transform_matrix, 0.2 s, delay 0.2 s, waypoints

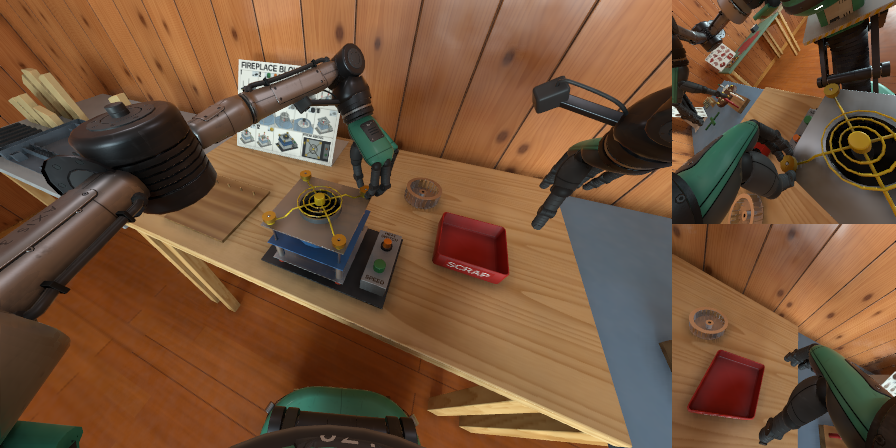R 440 -324 221, 0 0 -100, 82 -57 0, 96, tips 15 -12 123, 21 106 124, 4 106 125, -13 107 122, -28 104 102. L 525 -31 166, 2 1 -100, 74 67 2, 18, tips 14 -30 124, 25 -63 126, 7 -63 125, -10 -41 64, -21 -40 57. Base. Head 4 41. Camera 142 5 482, 66 5 -75, 7 -100 -1
right matrix: 0.572 0.821 -0.003 0.440 0.821 -0.572 0.002 -0.324 0.000 -0.003 -1.000 0.221; gripper: 0.096; thumb: 0.015 -0.012 0.123; index: 0.021 0.106 0.124; middle: 0.004 0.106 0.125; ring: -0.013 0.107 0.122; little: -0.028 0.104 0.102
left matrix: -0.667 0.745 0.017 0.525 0.745 0.667 0.008 -0.031 -0.005 0.017 -1.000 0.166; gripper: 0.018; thumb: 0.014 -0.030 0.124; index: 0.025 -0.063 0.126; middle: 0.007 -0.063 0.125; ring: -0.010 -0.041 0.064; little: -0.021 -0.040 0.057
base: 0.000 0.000 0.000
head: 0.070 0.717

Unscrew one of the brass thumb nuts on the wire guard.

right matrix: 0.572 0.821 -0.004 0.441 0.821 -0.572 0.001 -0.323 -0.002 -0.003 -1.000 0.220
left matrix: -0.933 0.360 0.017 0.526 0.360 0.933 -0.003 -0.029 -0.017 0.003 -1.000 0.166; gripper: 0.003; thumb: 0.017 -0.044 0.119; index: 0.023 -0.053 0.122; middle: 0.006 -0.056 0.122; ring: -0.010 -0.041 0.061; little: -0.021 -0.040 0.056
